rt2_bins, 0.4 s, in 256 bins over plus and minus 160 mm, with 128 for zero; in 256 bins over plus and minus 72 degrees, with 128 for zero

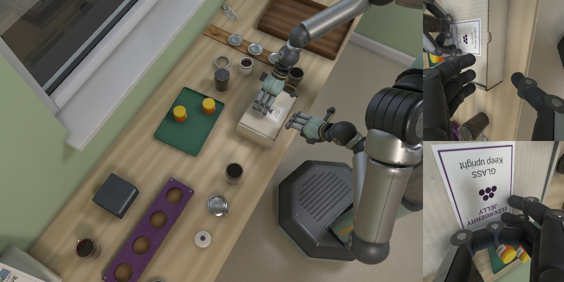R 463 177 88, -9 50 -86, -34 80 50, 0, tips 0 22 109, 23 27 146, 0 18 144, -23 23 147. L 292 168 145, 60 -3 -80, -78 -25 -58, 48, tips 0 34 145, 23 -32 146, 0 -32 147, -23 -32 147. Base. Camera 57 777 1288, 32 -27 -91, -65 -76 0

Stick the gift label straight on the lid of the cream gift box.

0 128 128 125 128 128 128 255 128 128 130 128 128 128 128 128 128 128 128 128 79 172 145 134 106 124 154 128 128 128 128 128 128 128 128 128 128 128 128 128 128 128
